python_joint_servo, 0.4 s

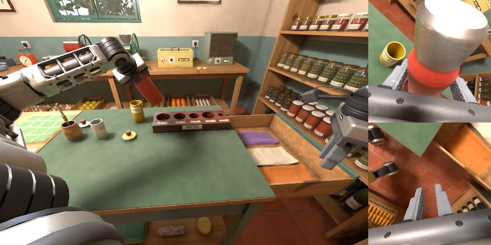R joints 114 24 -107 85 112 -87 -32, 481 -97 981, 0 -2 -100, 100 -2 0, 22. L joints 115 89 -99 107 52 -71 -89, 481 547 1055, 67 46 -59, 74 -46 49, 69. Torso joints 341. Base. Head 35 34. Camera 112 52 1233, 67 48 -57, 58 -81 0
right.servo_j([1.986, 0.412, -1.862, 1.475, 1.950, -1.518, -0.560])
right.gripper.move(0.022)
left.servo_j([2.003, 1.561, -1.727, 1.866, 0.912, -1.240, -1.556])
left.gripper.move(0.069)
torso.move(0.341)
base.move(0.000, 0.000, 0.000)
head.move(0.619, 0.601)

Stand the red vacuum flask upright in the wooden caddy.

right.servo_j([1.983, 0.414, -1.864, 1.479, 1.947, -1.513, -0.558])
left.servo_j([1.961, 1.509, -1.770, 1.884, 0.815, -1.178, -1.696])
left.gripper.move(0.059)
torso.move(0.344)
